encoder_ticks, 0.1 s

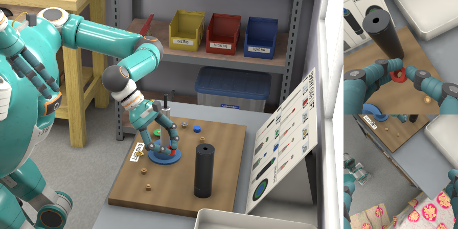R joints 107 131 -22 113 -37 105 -102, 272 -343 440, 37 24 -90, 75 -65 13, 126, tips 0 -75 146, 12 74 147, -12 74 147. L joints 111 21 -64 99 -139 95 -29, 543 -138 163, 67 -17 -73, -46 -86 -22, 9, tips 0 14 143, 12 -5 143, -12 -19 147. Torso joints 372. Base. Camera 760 -1385 1040, -14 84 -52, 98 18 2
3261,3541,1803,3339,1625,3243,892,126,0,-75,146,12,74,147,-12,74,147,3308,2290,1317,3177,472,3133,1719,9,0,14,143,12,-5,143,-12,-19,147,372,0,0,2048

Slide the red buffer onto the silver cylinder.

3262,3541,1801,3340,1625,3242,892,126,0,-75,146,12,74,147,-12,74,147,3355,2324,1358,3204,533,3175,1703,0,0,5,140,12,-5,143,-12,-2,141,372,0,0,2048
